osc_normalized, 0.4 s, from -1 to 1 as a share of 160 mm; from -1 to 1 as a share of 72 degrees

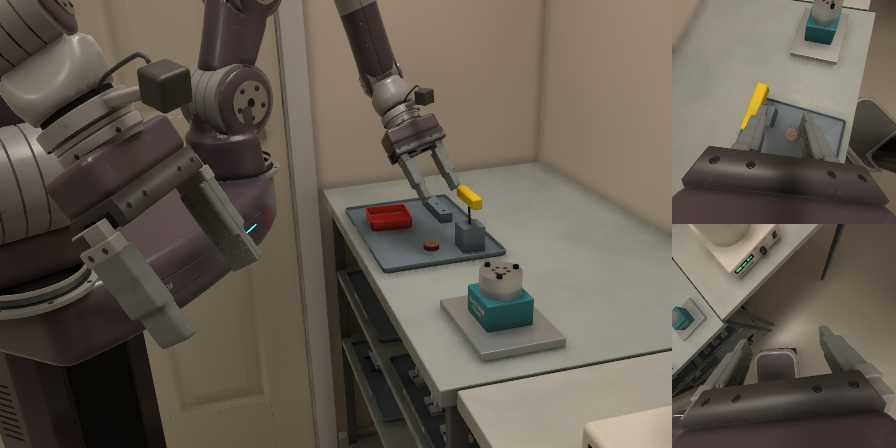R 321 -244 280, 47 11 -87, 8 -99 -8, 94. L 297 436 120, 56 -32 -76, -68 -70 -20, 46. Base. Camera 601 -594 503, -41 83 -38, 91 41 -7

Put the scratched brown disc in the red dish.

[-0.002, -0.001, 0.000, 0.000, 0.000, 0.000, -1.00, -0.129, -0.007, -0.261, -0.162, -0.034, 0.521, 0.02, 0.000, 0.000, 0.000]
